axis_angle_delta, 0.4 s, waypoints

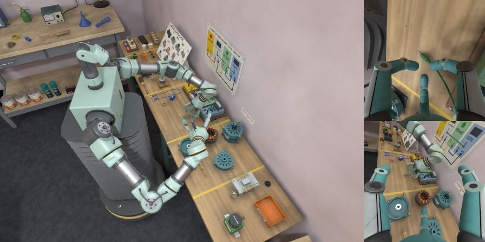R 503 -86 302, 15 93 -34, 97 -20 -11, 142, tips 0 -82 147, 71 41 147, -71 41 147. L 482 208 51, -55 -1 -83, 41 87 -28, 26, tips 0 21 133, 18 -11 133, -18 -10 133. Base. Camera 370 -792 1220, 4 62 -78, 100 -7 0

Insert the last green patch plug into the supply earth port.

right position: 0.0 0.0 0.0
left position: -3.0 -0.1 -4.7; rotation: 0.98 -0.21 -0.02 0.5; gripper: 2.6; thumb: 0.0 0.0 0.0; index: 0.0 0.0 0.0; middle: 0.0 0.0 0.0
base: 0.0 0.0 0.0
